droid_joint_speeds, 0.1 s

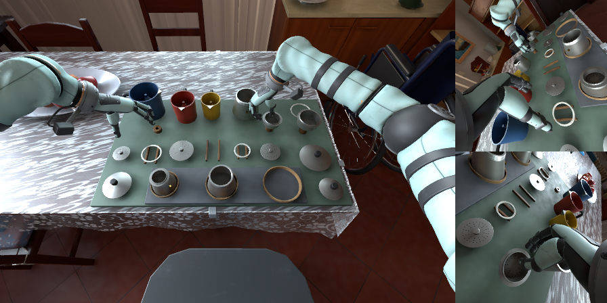R joints 75 36 -57 67 112 -93 -17, 579 -119 845, -3 -32 -95, 7 94 -32, 21, tips 13 22 105, 18 56 105, 3 56 105. L joints 43 75 -31 113 112 -71 0, 472 243 919, 0 0 -100, -50 87 0, 77, tips 13 5 105, 18 -84 105, 3 -84 105. Torso joints 212. Head 0 49. Camera 154 1 1319, 52 0 -85, 0 -100 0

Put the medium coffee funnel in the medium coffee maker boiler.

[-0.06, 0.00, -0.01, 0.05, -0.13, 0.11, -0.03, 0.73, 0.000, 0.000, 0.000, 0.000, 0.000, 0.000, 0.000, 0.000, 0.000, 0.00, 0.00, 0.00, 0.01, 0.00, 0.00, 0.00, 0.05, 0.000, 0.000, 0.000, 0.000, 0.000, 0.000, 0.000, 0.000, 0.000, 0.000, 0.00, 0.00]
